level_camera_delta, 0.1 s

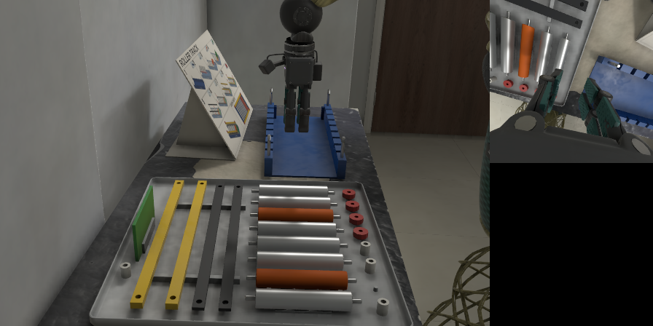R 116 396 1113, 0 100 1, 2 -1 100, 42. Base. Camera 1335, 0 41 91, 100 -1 0

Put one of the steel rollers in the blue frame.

R497538472500501501500 B500500500
